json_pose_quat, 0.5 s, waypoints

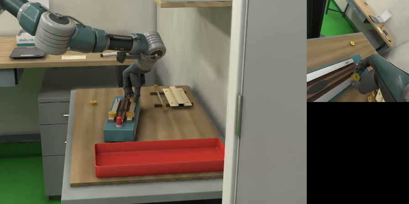R 526 -152 82, 2 1 -100, -43 90 0, 17, tips 17 28 124, 24 59 126, 7 60 125, -10 42 56, -22 42 51. Base. Camera 415 -1785 623, 10 94 -32, 99 -11 0
{"arm": {"position": [0.526, -0.152, 0.082], "rotation": [0.009, -0.221, 0.975, 0.003], "gripper": 0.017, "thumb": [0.017, 0.028, 0.124], "index": [0.024, 0.059, 0.126], "middle": [0.007, 0.060, 0.125], "ring": [-0.010, 0.042, 0.056], "little": [-0.022, 0.042, 0.051]}, "base": [0.000, 0.000, 0.000]}

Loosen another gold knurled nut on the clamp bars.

{"arm": {"position": [0.526, -0.155, 0.081], "rotation": [0.006, -0.709, 0.705, 0.002], "gripper": 0.003, "thumb": [0.017, 0.030, 0.124], "index": [0.024, 0.057, 0.126], "ring": [-0.010, 0.043, 0.056], "little": [-0.021, 0.041, 0.052]}}
